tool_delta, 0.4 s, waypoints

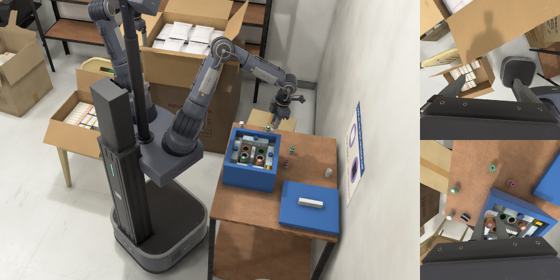R 318 1232 1309, -13 99 -3, 25 0 -97, 22. L -359 1144 1860, 0 100 0, 71 0 -71, 110. Base. Camera 1436, 2 72 70, 100 -2 0

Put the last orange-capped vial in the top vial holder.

R388513527500499500492 L500500500500500500500 B500500500
